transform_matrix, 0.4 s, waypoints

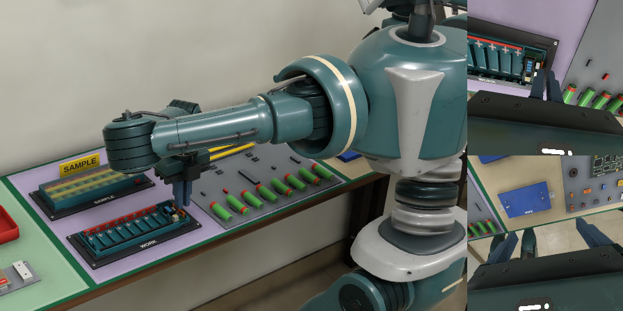R 313 -322 221, -1 -1 -100, -1 -100 1, 110. L 334 299 33, 0 0 -100, 0 -100 0, 7. Base. Camera -739 1025 934, 67 -54 -52, -60 -80 5
right matrix: 1.000 -0.010 -0.007 0.313 -0.010 -1.000 -0.009 -0.322 -0.007 0.009 -1.000 0.221; gripper: 0.110
left matrix: 1.000 -0.003 0.000 0.334 -0.003 -1.000 0.000 0.299 0.000 0.000 -1.000 0.033; gripper: 0.007
base: 0.000 0.000 0.000

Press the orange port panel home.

left matrix: 1.000 -0.003 0.000 0.334 -0.003 -1.000 0.000 0.299 0.000 0.000 -1.000 0.010; gripper: 0.009
